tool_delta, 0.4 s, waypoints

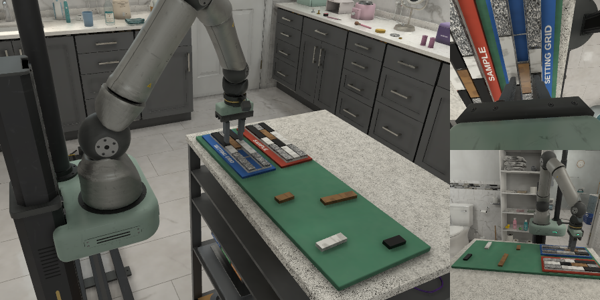R 39 593 1151, 0 100 0, -90 0 -43, 38. Base. Camera 643, 1 49 87, 100 -2 0

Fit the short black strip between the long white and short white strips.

R652464477500500553500 B500500500
